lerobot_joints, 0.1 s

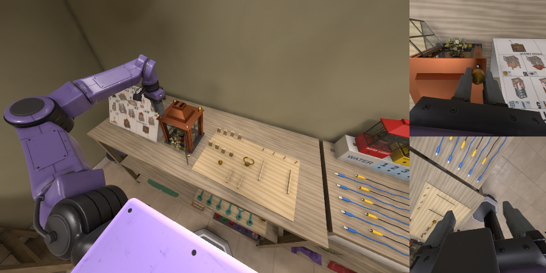R joints 167 17 -22 85 17 -91 48, 462 -479 400, 0 0 -100, -71 -71 0, 94. L joints 131 71 50 87 67 108 147, 504 476 250, 0 0 -100, 17 99 0, 24. Torso joints 842. Base. Head 26 50. Camera 120 34 693, 58 28 -77, 44 -90 0
{"right_j1.pos": 166.8, "right_j2.pos": 16.8, "right_j3.pos": -22.4, "right_j4.pos": 84.8, "right_j5.pos": 16.7, "right_j6.pos": -91.1, "right_j7.pos": 48.4, "right_grip.pos": 100, "left_j1.pos": 130.5, "left_j2.pos": 71.3, "left_j3.pos": 49.7, "left_j4.pos": 87.1, "left_j5.pos": 67.2, "left_j6.pos": 108.2, "left_j7.pos": 147.0, "left_grip.pos": 26, "t1.pos": 841.6, "forward.pos": 0.0, "left.pos": 0.0, "turn_left.pos": 0.0, "pan.pos": 26.1, "tilt.pos": 50.0}

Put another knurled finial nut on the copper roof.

{"right_j1.pos": 166.8, "right_j2.pos": 16.8, "right_j3.pos": -22.4, "right_j4.pos": 84.8, "right_j5.pos": 16.7, "right_j6.pos": -91.1, "right_j7.pos": 48.4, "right_grip.pos": 100, "left_j1.pos": 130.1, "left_j2.pos": 71.9, "left_j3.pos": 49.6, "left_j4.pos": 87.8, "left_j5.pos": 67.2, "left_j6.pos": 107.4, "left_j7.pos": 147.6, "left_grip.pos": 0, "t1.pos": 841.6, "forward.pos": 0.0, "left.pos": 0.0, "turn_left.pos": 0.0, "pan.pos": 26.1, "tilt.pos": 50.0}
